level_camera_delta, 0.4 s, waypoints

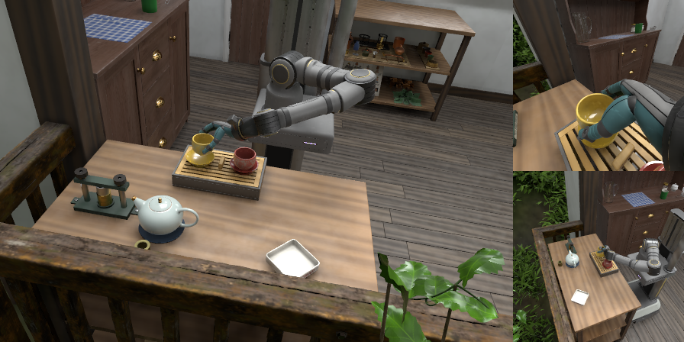R -102 651 961, -71 64 -29, -38 1 93, 61, tips 13 2 105, 17 78 107, 4 75 105. Base. Camera 768, 6 61 79, 100 -9 0

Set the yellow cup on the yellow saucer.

R495502504500501500486t500510500i500499501m500492499 B500501500
